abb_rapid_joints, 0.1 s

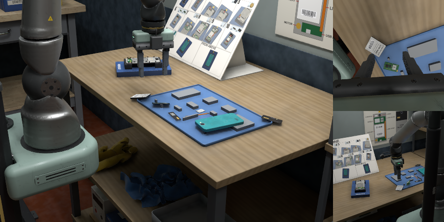R joints 7 0 14 131 -2 51 -66, 367 31 83, -3 -3 -100, 96 -27 -2, 60. Torso joints 382. Camera -277 -1045 531, 49 77 -42, 84 -54 0
MoveAbsJ [7.5,0.0,14.1,130.7,-2.3,51.2,-66.0], vmax, fine, tool0;
g_MoveTo 59.9;
Set_torso [381.7];

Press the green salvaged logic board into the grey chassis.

MoveAbsJ [11.1,0.0,10.4,133.1,-3.7,49.3,-58.0], vmax, fine, tool0;
